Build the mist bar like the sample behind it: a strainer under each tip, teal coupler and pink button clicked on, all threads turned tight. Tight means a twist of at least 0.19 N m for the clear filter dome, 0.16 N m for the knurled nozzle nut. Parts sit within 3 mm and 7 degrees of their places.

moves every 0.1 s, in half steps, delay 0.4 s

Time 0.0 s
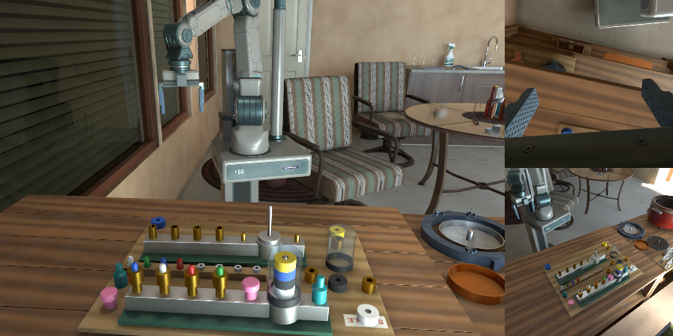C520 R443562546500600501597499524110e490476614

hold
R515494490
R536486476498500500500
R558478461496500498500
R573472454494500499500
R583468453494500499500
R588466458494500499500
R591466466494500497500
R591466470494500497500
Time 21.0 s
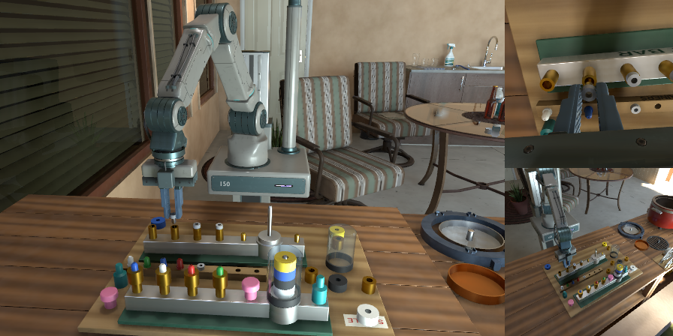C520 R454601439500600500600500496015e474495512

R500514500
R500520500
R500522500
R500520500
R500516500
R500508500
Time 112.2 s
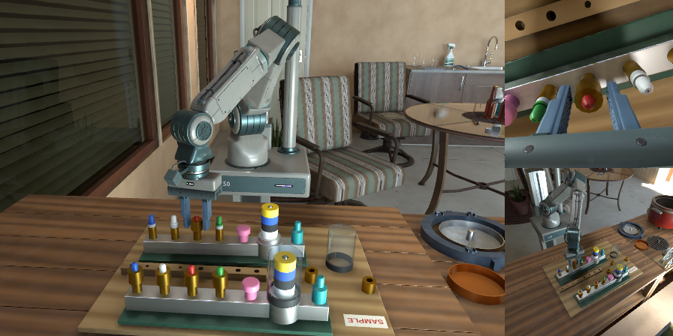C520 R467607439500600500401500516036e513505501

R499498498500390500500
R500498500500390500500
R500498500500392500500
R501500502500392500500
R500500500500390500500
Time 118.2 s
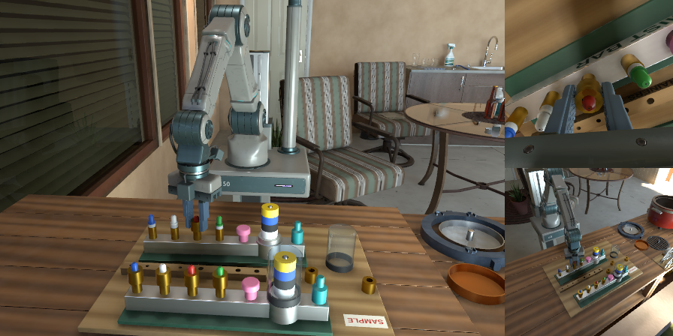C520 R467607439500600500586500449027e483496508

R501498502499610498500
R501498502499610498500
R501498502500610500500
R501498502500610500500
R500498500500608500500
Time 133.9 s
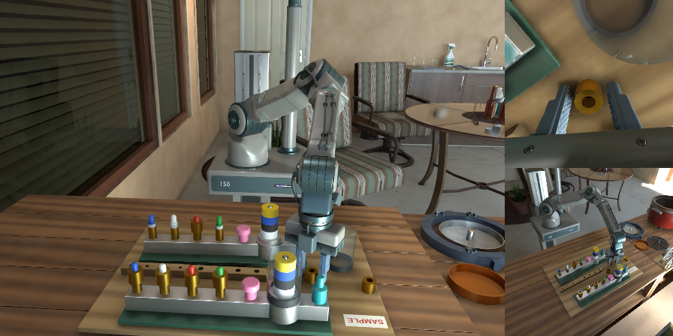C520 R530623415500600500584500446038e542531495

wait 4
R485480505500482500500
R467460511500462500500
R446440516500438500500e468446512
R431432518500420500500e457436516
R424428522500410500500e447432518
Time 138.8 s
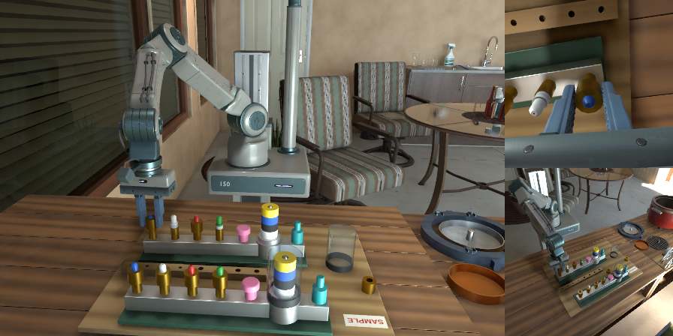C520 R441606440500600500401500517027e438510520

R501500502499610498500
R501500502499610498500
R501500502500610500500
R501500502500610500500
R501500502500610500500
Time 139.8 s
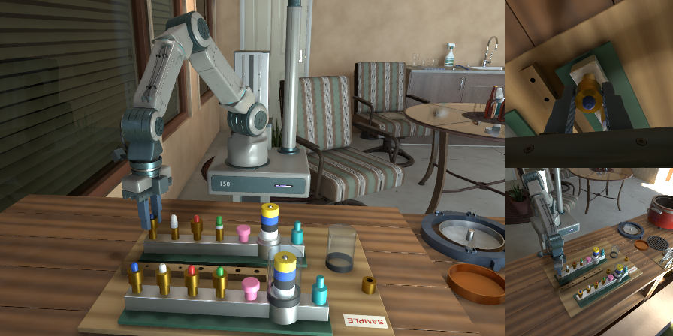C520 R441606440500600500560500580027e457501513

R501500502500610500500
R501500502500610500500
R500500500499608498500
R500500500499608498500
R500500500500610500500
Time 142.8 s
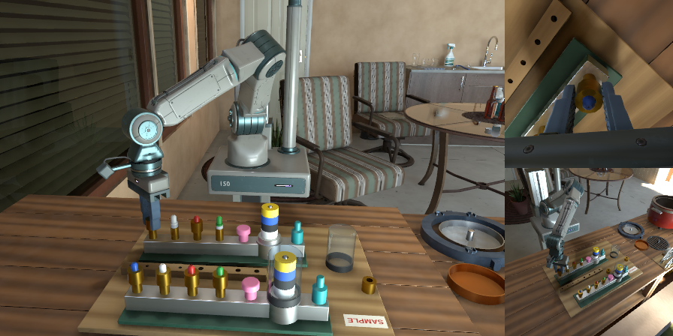C520 R441606440500600500434500575027e504514491

R500500500500472500500
R501500502500444500500
R499500503500418500500
R499500503500400500500
R500500500498392501500
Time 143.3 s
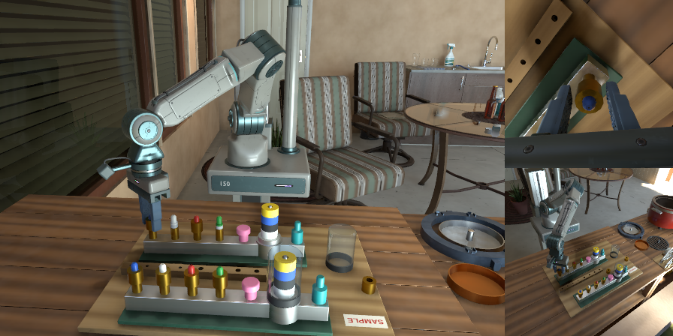C520 R441606439500600500431500573036e504514491

R500498500498390501500
R500498500501390502500
R500500500501390502500
R500500500500392500500
R498498501500392500500
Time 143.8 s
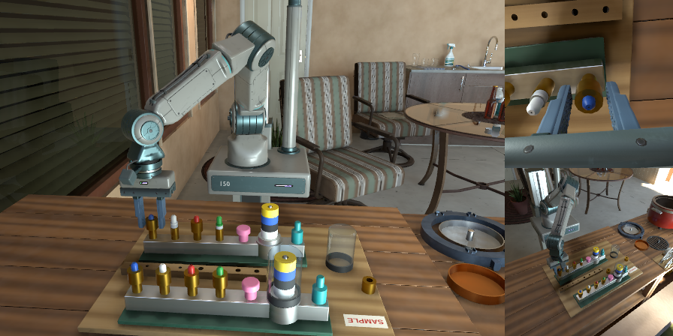C520 R441607440500600500400500496036e497509495

R498500501500390500500
R500500500500390500500
R500500500500390500500
R500500500500390500500
R500498500501392502500
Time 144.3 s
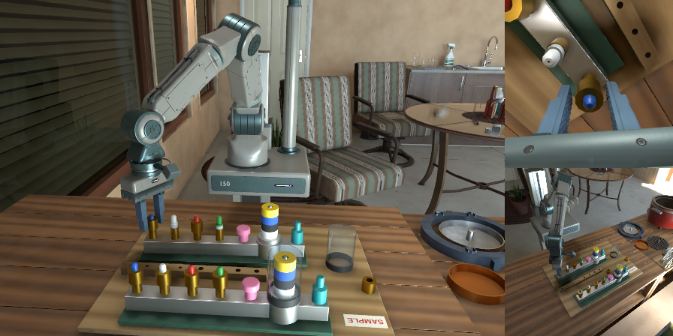C520 R441607440500600500452500412036e489504499

R502498499501392502500
R502500499500390500500
R500500500500390500500
R500500500500392500500
R500500500500392500500
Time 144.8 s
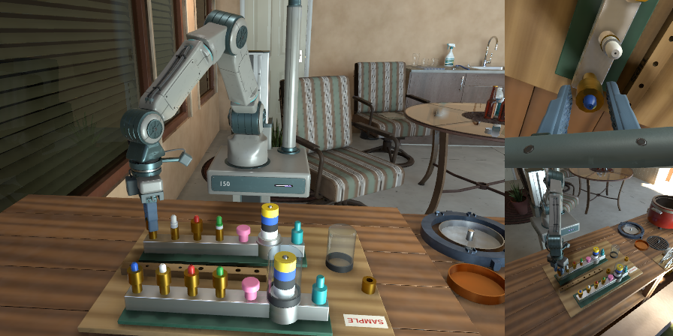C520 R441607440500600500550500414036e481501503

R500500500501390502500
R500498500501390502500
R503498501500390500500
R500500500500392500500
R500500500501392502500e477502508
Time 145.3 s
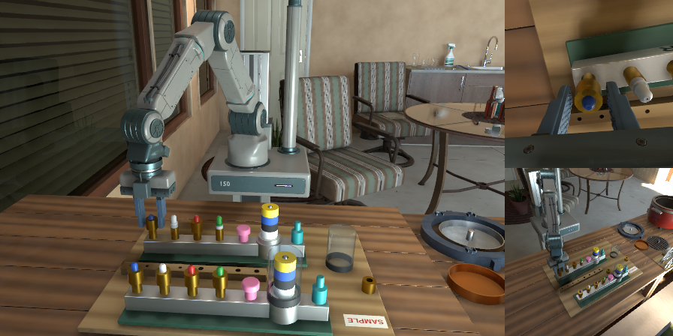C520 R441607440500600500600500498036e472500507

R500500500501390502500
R500500500500390500500
R498502501500390500500
R500500500500390500500
R503500501501392502500
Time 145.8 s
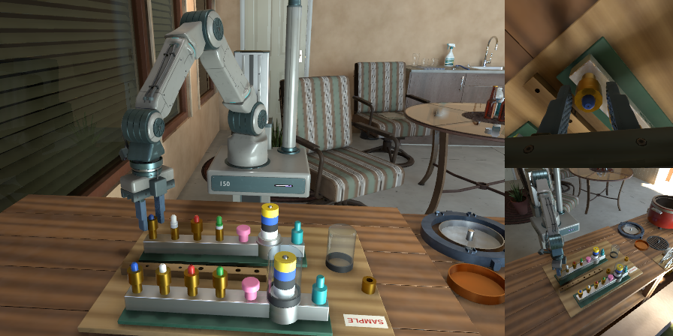C520 R441606440500600500553500585036e465500510

R501500502501392502500
R500500500500390500500
R500500500500390500500
R500500500500394500500
R500500500500412500500e464516512
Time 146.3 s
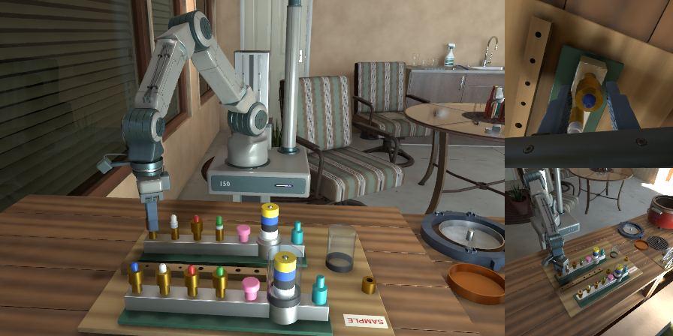C520 R441607440500600500446500584036e455502514

R500500500500434500500e452524515
R498500501500464500500
Re482510504
R502500499
R500500500500500500481
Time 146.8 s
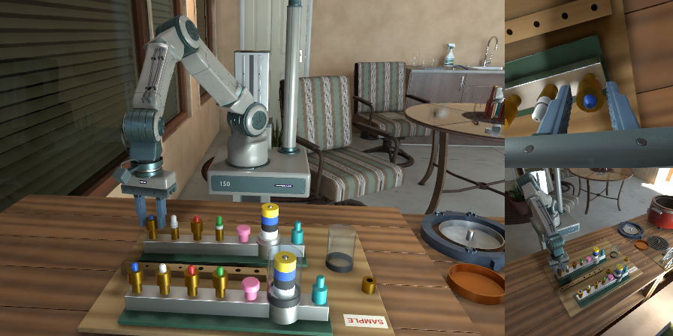C520 R441607440500600500402500518036e447504517

hold
hold
hold
R502500499500504500500
R502500499500528500500e494504501
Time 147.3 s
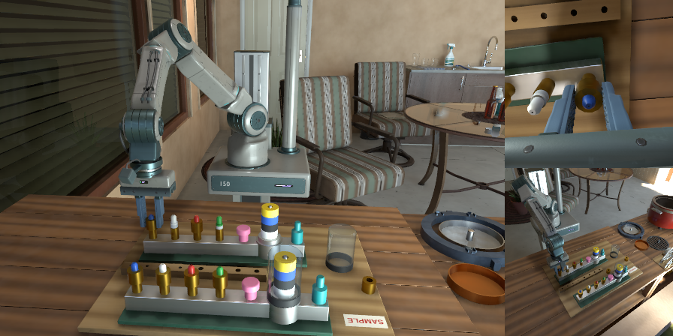C520 R441607440500600500400500507027e442507518

R500500500500556500500
R500500500500582500500
R500500500500600500500
R500500500499608498500
R500500500499610498500
R500500500499610498500
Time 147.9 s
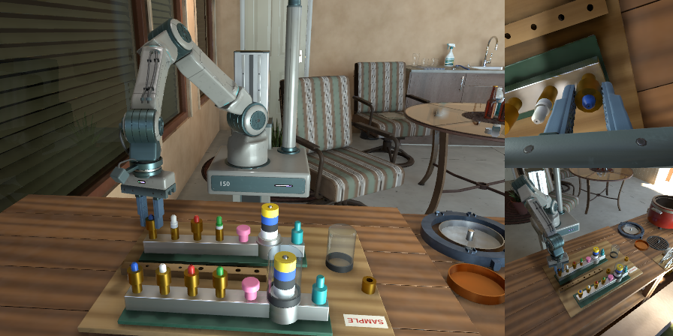C520 R441607440500600500406500535026e442507518

R500500500499610498500
R500500500499610498500
R500500500497610499500
R500500500498610501500
R500500500498608501500
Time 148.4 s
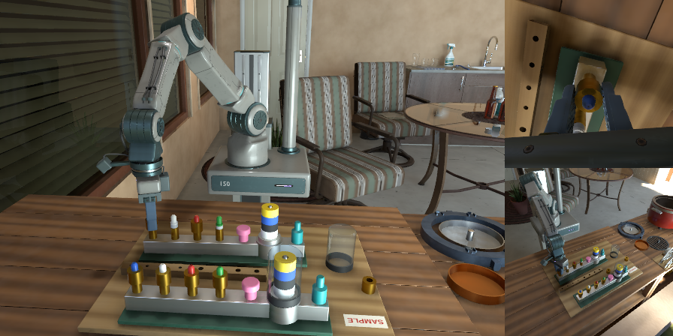C520 R441607440500600500480500598026e451503515

R500500500498608501500
R500500500497610499500
R501500502497610499500
R501500502500610500500
R501500502500610500500
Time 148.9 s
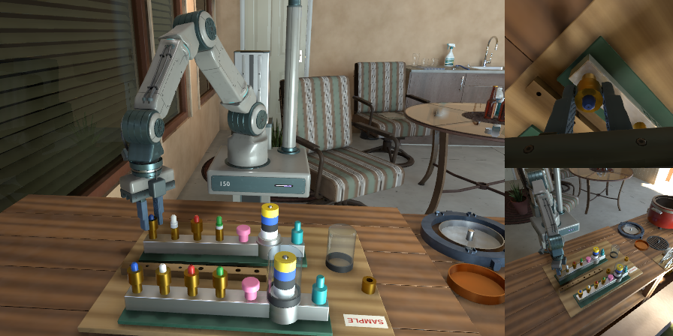C520 R441607440500600501574500568026e460501512

R499500503500608500500
R499500503500608500500
R499500503499610498500
R501500502499610498500e522502490
R501500502499610498500
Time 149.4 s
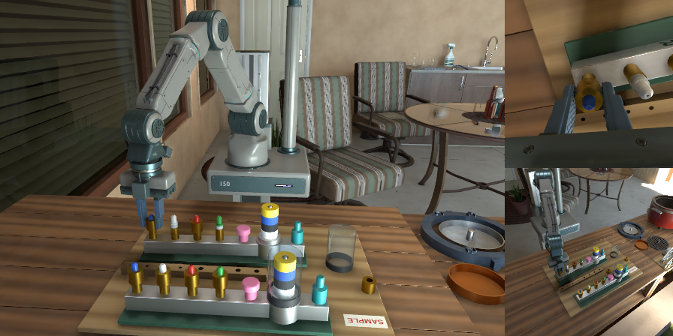C520 R441607440500600500596500471026e468500509

R501500502499610498500
R501500502499608498500
R501500502499608498500
R501502502499610498500
R501502502499610498500
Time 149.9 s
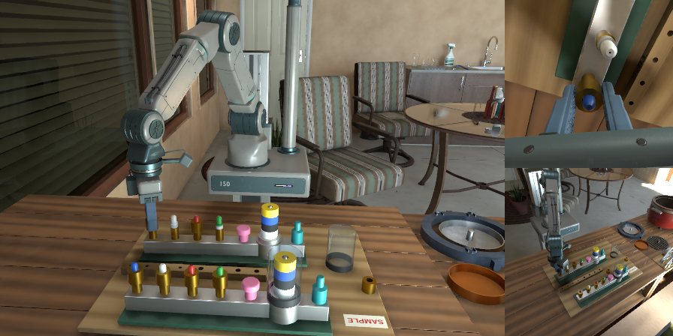C520 R441607440500600500525500403026e476500505

R501502502500610500500
R501502502500610500500
R501502502500610500500
R501502502500608500500
R501502502500608500500e537520481
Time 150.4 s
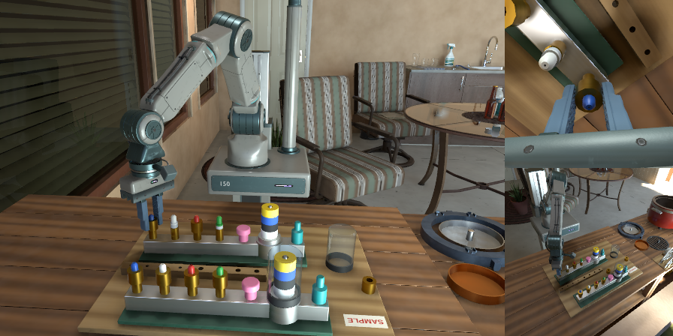C520 R441607440500600500430500428026e484502502

R500502500500610500500
R500502500500608500500
R500502500500588500500e537526479
R501502502500564500500e548540471
R500502500500536500500e540536477
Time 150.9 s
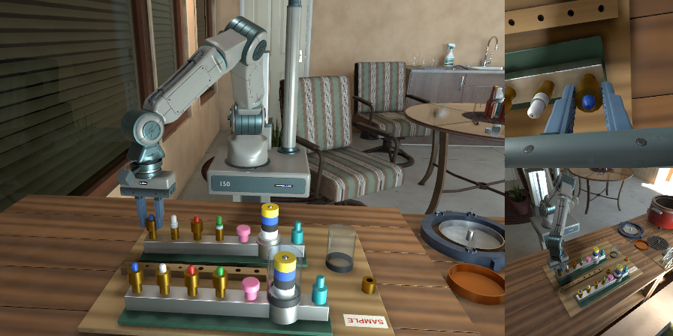C520 R441607440500600500403500523026e493506497

R500502500500514500500
hold
hold
R500502500500498500510
hold
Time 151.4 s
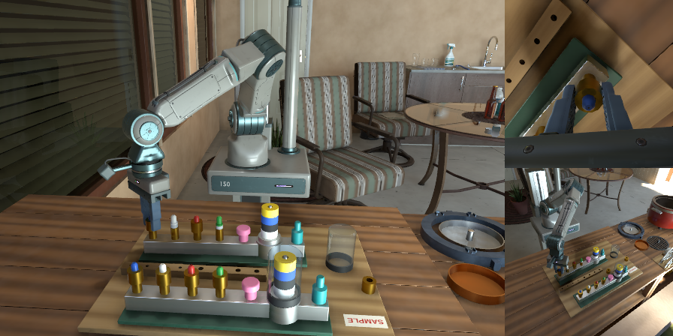C520 R441607440500600500434500575026e503514491

hold
hold
R501498502500486500500
R500498500500458500500
R498500501500430500500
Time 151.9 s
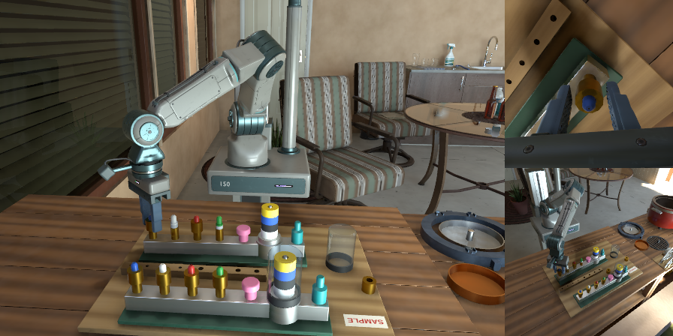C520 R441607440500600500434500575036e504514491

R498500501500408500500
R500500500500396500500
R500500500500392500500
R500500500500390500500
R500500500500390500500
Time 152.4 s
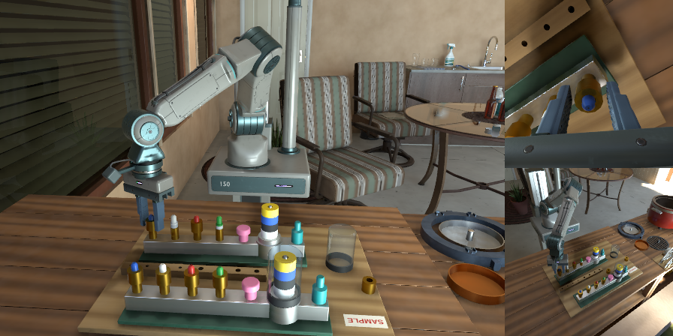C520 R441607440500600500411500545036e501512492

R500498500500390500500
R500500500500390500500
R498500501500392500500
R498500501500392500500
R500498500500390500500
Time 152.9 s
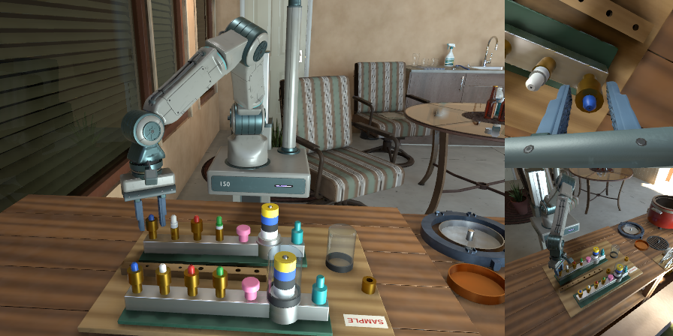C520 R441607440500600500415500447036e493506497

R502498499500390500500
R500500500500390500500
R500500500500390500500
R500500500500392500500
R500498500500392500500
